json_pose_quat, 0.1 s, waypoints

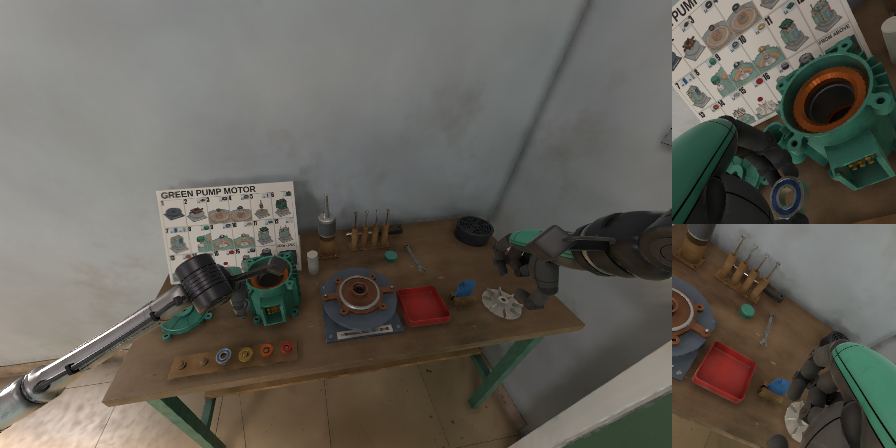R 401 -237 315, 0 0 -100, 99 14 0, 18, tips 17 24 107, 17 70 108, 6 44 74, -10 41 66, -22 39 59. L 417 254 170, 0 0 -100, -87 -49 0, 28, tips 15 -25 124, 24 -67 125, 6 -68 125, -10 -43 56, -22 -42 51. Base. Camera 112 10 633, 80 9 -59, 11 -99 -1
{"right": {"position": [0.401, -0.237, 0.315], "rotation": [0.002, 0.654, 0.756, 0.000], "gripper": 0.018, "thumb": [0.017, 0.024, 0.107], "index": [0.017, 0.070, 0.108], "middle": [0.006, 0.044, 0.074], "ring": [-0.010, 0.041, 0.066], "little": [-0.022, 0.039, 0.059]}, "left": {"position": [0.417, 0.254, 0.170], "rotation": [0.002, 0.862, -0.507, 0.001], "gripper": 0.028, "thumb": [0.015, -0.025, 0.124], "index": [0.024, -0.067, 0.125], "middle": [0.006, -0.068, 0.125], "ring": [-0.010, -0.043, 0.056], "little": [-0.022, -0.042, 0.051]}, "base": [0.000, 0.000, 0.000]}

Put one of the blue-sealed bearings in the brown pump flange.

{"right": {"position": [0.400, -0.237, 0.316], "gripper": 0.019, "thumb": [0.017, 0.023, 0.107], "middle": [0.006, 0.044, 0.075], "ring": [-0.010, 0.041, 0.064], "little": [-0.021, 0.039, 0.059]}, "left": {"position": [0.456, 0.180, 0.170], "rotation": [0.002, 0.864, -0.503, 0.005], "gripper": 0.013, "thumb": [0.016, -0.042, 0.120], "index": [0.023, -0.060, 0.123], "middle": [0.006, -0.061, 0.123], "ring": [-0.010, -0.044, 0.056], "little": [-0.021, -0.041, 0.052]}, "base": [0.000, 0.000, -0.001]}
